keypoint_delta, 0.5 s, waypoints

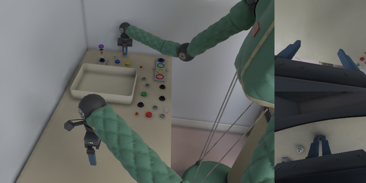R -53 979 1583, -1 100 0, 100 1 -5, 10. L -114 727 516, 0 100 0, 12 0 99, 110. Base. Camera 1803, 3 65 76, 100 -4 0

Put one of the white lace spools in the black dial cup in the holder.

R508469497511500499491499503 L500500500
